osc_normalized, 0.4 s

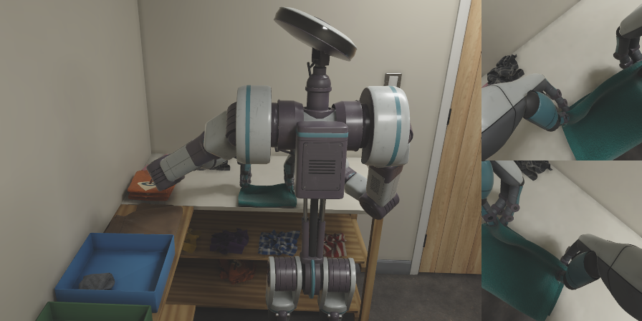R 619 23 853, -34 0 -94, 94 7 -34, 0, tips 27 57 151, 30 80 152, 8 65 156. L 642 236 856, -35 0 -94, -93 7 35, 0, tips 27 -49 153, 36 -68 155, 6 -61 151. Base. Camera -1253 176 1815, 91 4 -41, 4 -100 0

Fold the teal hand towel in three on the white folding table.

[0.037, -0.003, -0.086, 0.002, 0.039, 0.004, 1.00, 0.000, 0.000, 0.000, 0.000, 0.000, 0.000, 0.000, 0.000, 0.000, 0.053, 0.001, -0.113, -0.006, 0.039, 0.000, 1.00, 0.000, 0.000, 0.000, 0.000, 0.000, 0.000, 0.000, 0.000, 0.000, 0.000, 0.000, 0.000]
